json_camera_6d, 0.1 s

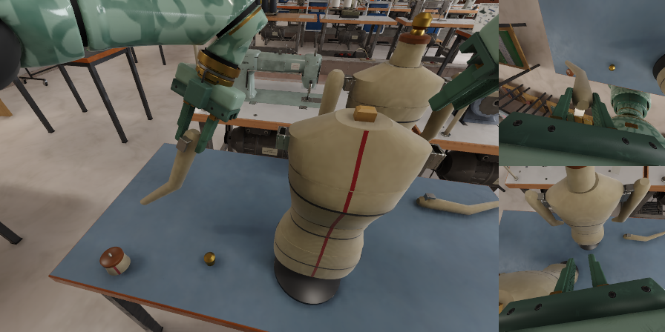R 291 -95 318, -5 32 95, 99 -8 8, 25. L -109 -49 413, -43 78 45, 84 53 -11, 35. Base. Head -2 41. Camera 558, 0 -75 -66
{"right": {"position": [0.291, -0.095, 0.318], "rotation": [-0.102, -0.945, 0.312, 0.994, -0.081, 0.079], "gripper": 0.025}, "left": {"position": [-0.109, -0.049, 0.413], "rotation": [0.325, -0.335, 0.885, 0.843, 0.527, -0.110], "gripper": 0.035}, "base": [0.000, 0.000, 0.000], "head": [-0.030, 0.720]}

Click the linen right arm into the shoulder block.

{"right": {"position": [0.279, -0.097, 0.306], "rotation": [-0.128, -0.945, 0.301, 0.989, -0.099, 0.111], "gripper": 0.023}, "left": {"position": [-0.098, -0.049, 0.399], "rotation": [0.196, -0.418, 0.887, 0.901, 0.434, 0.005], "gripper": 0.026}, "base": [0.000, 0.000, 0.000], "head": [-0.031, 0.721]}
